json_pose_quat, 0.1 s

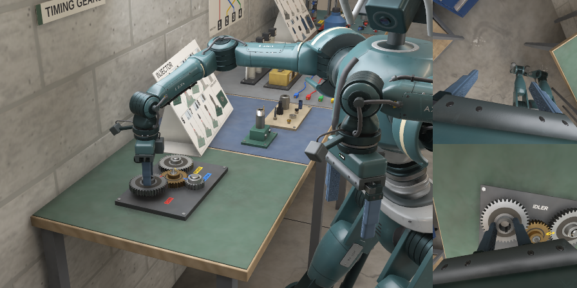R 552 -280 67, 1 0 -100, -30 -95 -1, 35. L 318 344 287, 0 0 -100, 0 -100 0, 110. Base. Camera 767 1049 789, -27 -87 -42, -96 29 0
{"right": {"position": [0.552, -0.280, 0.067], "rotation": [0.002, -0.988, 0.151, -0.006], "gripper": 0.035}, "left": {"position": [0.318, 0.344, 0.287], "rotation": [0.000, -1.000, 0.000, 0.000], "gripper": 0.110}, "base": [0.000, 0.000, 0.000]}

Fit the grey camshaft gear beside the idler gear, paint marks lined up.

{"right": {"position": [0.551, -0.280, 0.063], "rotation": [0.002, -0.988, 0.151, -0.005], "gripper": 0.000}, "left": {"position": [0.317, 0.344, 0.287]}}
